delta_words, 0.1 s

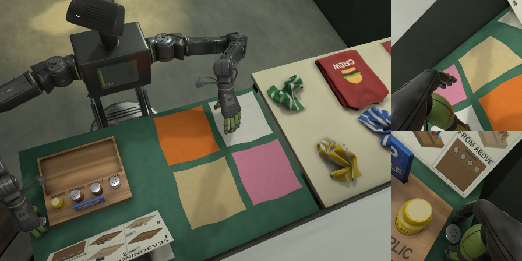R -461 1194 169, -1 100 0, 45 1 -89, 48, tips 15 15 125, 24 78 126, 6 78 126, -10 40 66, -21 39 60. L 219 1010 555, 0 100 0, -38 0 93, 96, tips 15 12 123, 21 -106 124, 4 -106 125, -13 -107 122, -28 -104 102. Base. Camera 1216, 10 89 44, 99 -11 0

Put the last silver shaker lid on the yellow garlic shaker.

R down 5 away 1 close 1t500500500i500500500m500500500r500500500l500500500 L right 0 B500500500
